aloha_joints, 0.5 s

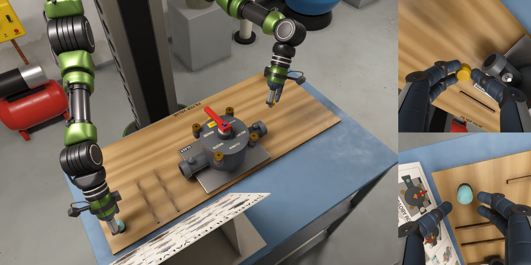R joints 20 26 50 14 -38 158, 639 -410 87, -1 0 -100, -99 11 1, 36, tips 0 -27 145, 12 26 147, -12 26 146. L joints 7 9 83 37 -75 111, 558 219 139, 1 1 -100, 54 -84 0, 14, tips 0 17 145, 12 -14 147, -12 -16 147. Torso joints 811. Base. Camera 1060 -338 903, -54 28 -79, 52 86 -5
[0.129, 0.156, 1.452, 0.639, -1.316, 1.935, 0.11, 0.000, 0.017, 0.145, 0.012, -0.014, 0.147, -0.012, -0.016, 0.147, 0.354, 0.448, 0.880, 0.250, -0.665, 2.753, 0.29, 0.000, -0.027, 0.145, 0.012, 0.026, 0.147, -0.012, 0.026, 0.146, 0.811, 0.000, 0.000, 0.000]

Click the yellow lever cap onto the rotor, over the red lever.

[-0.137, 0.197, 1.558, 0.531, -1.291, 2.248, 0.00, 0.000, 0.005, 0.140, 0.012, -0.005, 0.143, -0.012, -0.005, 0.143, 0.355, 0.448, 0.879, 0.251, -0.665, 2.752, 0.29, 0.000, -0.027, 0.145, 0.012, 0.027, 0.147, -0.012, 0.026, 0.147, 0.811, 0.000, 0.000, 0.000]
